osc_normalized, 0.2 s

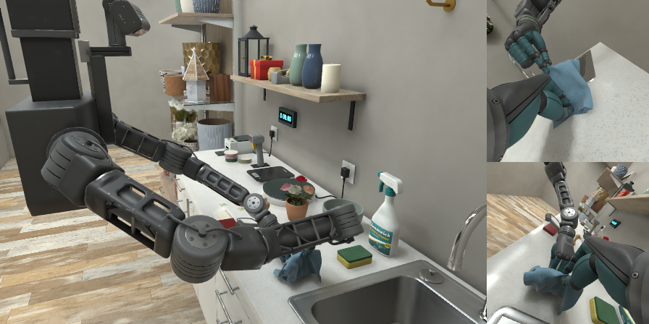R 590 -296 1018, 1 24 -97, 2 97 24, 0, tips 14 33 125, 17 48 125, 7 45 63, -10 43 56. L 577 -241 924, 13 -36 -92, -29 88 -38, 0, tips 13 -48 123, 20 -52 126, 5 -52 125, -13 -47 122. Base. Camera 134 -1006 1571, 34 88 -33, 93 -36 0

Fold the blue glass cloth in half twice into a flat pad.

[-0.003, 0.012, -0.001, 0.000, 0.000, 0.000, 1.00, 0.000, 0.000, 0.000, 0.000, 0.000, 0.000, 0.000, 0.000, 0.000, 0.000, 0.000, 0.000, 0.004, 0.018, -0.001, 0.000, 0.000, 0.000, 1.00, 0.000, 0.000, 0.000, 0.000, 0.000, 0.000, 0.000, 0.000, 0.000, 0.000, 0.000, 0.000, 0.000, 0.000, 0.000]
